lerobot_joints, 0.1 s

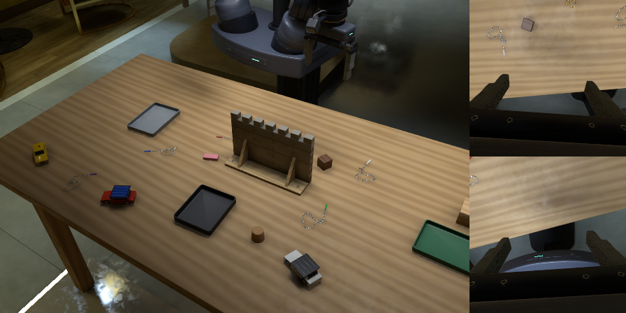R joints -45 25 -4 90 -13 79 45, 377 7 300, 0 0 -100, 0 -100 0, 110. L joints 27 10 -6 85 -16 75 -31, 371 495 256, 0 0 -100, 0 -100 0, 110. Torso joints 509. Base. Camera 1227 1048 813, -52 -56 -65, -70 71 -6
{"right_j1.pos": -45.0, "right_j2.pos": 24.7, "right_j3.pos": -4.1, "right_j4.pos": 90.0, "right_j5.pos": -13.5, "right_j6.pos": 79.1, "right_j7.pos": 45.2, "right_grip.pos": 100, "left_j1.pos": 27.5, "left_j2.pos": 9.8, "left_j3.pos": -6.2, "left_j4.pos": 84.9, "left_j5.pos": -16.2, "left_j6.pos": 74.6, "left_j7.pos": -30.6, "left_grip.pos": 100, "t1.pos": 509.4, "forward.pos": 0.0, "left.pos": 0.0, "turn_left.pos": 0.0}

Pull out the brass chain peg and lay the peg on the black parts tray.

{"right_j1.pos": -45.1, "right_j2.pos": 24.2, "right_j3.pos": -4.1, "right_j4.pos": 90.5, "right_j5.pos": -13.5, "right_j6.pos": 79.0, "right_j7.pos": 45.2, "right_grip.pos": 100, "left_j1.pos": 27.3, "left_j2.pos": 9.3, "left_j3.pos": -6.1, "left_j4.pos": 85.4, "left_j5.pos": -16.3, "left_j6.pos": 74.6, "left_j7.pos": -30.4, "left_grip.pos": 100, "t1.pos": 509.4, "forward.pos": 17.8, "left.pos": 30.0, "turn_left.pos": 0.1}
